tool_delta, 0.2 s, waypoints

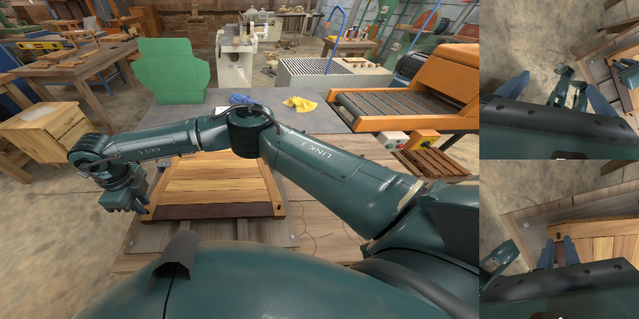R -275 420 220, 1 100 -1, -4 1 100, 20. L -405 232 18, 0 100 1, 68 0 73, 110. Base. Head -17 46. Camera 502, 0 72 69, 100 0 0

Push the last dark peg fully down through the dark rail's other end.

R481500467500500500540 L500500500 B500500500 E500500
